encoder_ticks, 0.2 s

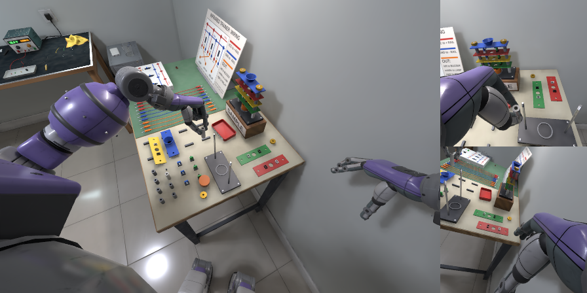R joints 17 93 -31 133 67 -32 28, 328 -249 200, -8 15 -99, 91 42 0, 96, tips 15 -12 123, 21 106 124, 4 106 125, -13 107 122. L joints 32 52 -23 112 74 -65 14, 421 170 201, -18 -38 -91, -91 42 1, 2, tips 15 -34 124, 16 -57 126, 7 -45 63, -10 -43 56. Torso joints 523. Base. Camera 94 20 605, 56 16 -82, 27 -96 0
2245,3104,1697,3560,2806,1678,2369,96,15,-12,123,21,106,124,4,106,125,-13,107,122,2413,2638,1789,3326,2886,1312,2210,2,15,-34,124,16,-57,126,7,-45,63,-10,-43,56,523,0,0,2048

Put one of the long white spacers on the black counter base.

2245,3104,1696,3560,2806,1680,2369,96,15,-12,123,21,106,124,4,106,125,-13,107,122,2484,2585,1753,3316,2851,1274,2257,0,17,-46,120,18,-45,121,7,-45,62,-11,-43,56,523,0,0,2048
